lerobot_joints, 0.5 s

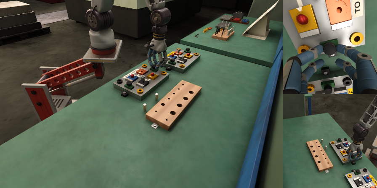R joints 32 22 129 1 29 -165, 625 -218 61, 0 1 -100, -67 75 1, 26, tips 18 -21 147, 18 21 147, -18 21 146, -18 -22 146. Torso joints 414. Base. Camera 553 -1070 503, -1 79 -61, 100 3 2
{"j1.pos": 32.4, "j2.pos": 21.8, "j3.pos": 129.5, "j4.pos": 0.7, "j5.pos": 29.2, "j6.pos": -164.8, "grip.pos": 20, "thumb_x.pos": 18.2, "thumb_y.pos": -20.8, "thumb_z.pos": 146.6, "index_x.pos": 18.4, "index_y.pos": 21.0, "index_z.pos": 146.9, "middle_x.pos": -18.4, "middle_y.pos": 20.6, "middle_z.pos": 146.4, "ring_x.pos": -18.4, "ring_y.pos": -21.6, "ring_z.pos": 146.3, "t1.pos": 414.5, "forward.pos": 0.0, "left.pos": 0.0, "turn_left.pos": 0.0}

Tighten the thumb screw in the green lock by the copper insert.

{"j1.pos": 33.7, "j2.pos": 22.8, "j3.pos": 127.7, "j4.pos": 0.8, "j5.pos": 29.9, "j6.pos": -118.7, "grip.pos": 4, "thumb_x.pos": 18.6, "thumb_y.pos": 13.0, "thumb_z.pos": 128.6, "index_x.pos": 18.4, "index_y.pos": -25.6, "index_z.pos": 118.4, "middle_x.pos": -18.4, "middle_y.pos": -25.0, "middle_z.pos": 118.9, "ring_x.pos": -18.4, "ring_y.pos": 23.9, "ring_z.pos": 119.8, "t1.pos": 414.5, "forward.pos": 0.1, "left.pos": 0.0, "turn_left.pos": 0.0}
